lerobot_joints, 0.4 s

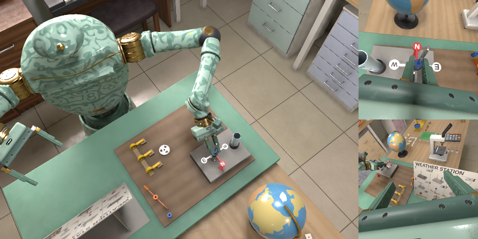R joints 119 38 -51 98 -120 100 -12, 567 -115 437, 57 58 -57, 71 -70 0, 110. L joints 134 76 -122 115 -140 62 41, 607 403 130, 72 7 -69, 9 -100 -1, 17. Torso joints 194. Camera 952 169 1201, -44 13 -89, 35 94 -4
{"right_j1.pos": 118.6, "right_j2.pos": 38.4, "right_j3.pos": -50.5, "right_j4.pos": 97.8, "right_j5.pos": -120.1, "right_j6.pos": 99.9, "right_j7.pos": -11.5, "right_grip.pos": 100, "left_j1.pos": 133.7, "left_j2.pos": 75.6, "left_j3.pos": -121.8, "left_j4.pos": 115.0, "left_j5.pos": -140.3, "left_j6.pos": 61.9, "left_j7.pos": 40.9, "left_grip.pos": 15, "t1.pos": 194.2}

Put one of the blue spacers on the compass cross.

{"right_j1.pos": 118.6, "right_j2.pos": 38.4, "right_j3.pos": -50.5, "right_j4.pos": 97.8, "right_j5.pos": -120.1, "right_j6.pos": 99.9, "right_j7.pos": -11.5, "right_grip.pos": 100, "left_j1.pos": 133.6, "left_j2.pos": 75.5, "left_j3.pos": -121.8, "left_j4.pos": 115.0, "left_j5.pos": -140.4, "left_j6.pos": 61.9, "left_j7.pos": 41.1, "left_grip.pos": 28, "t1.pos": 194.2}
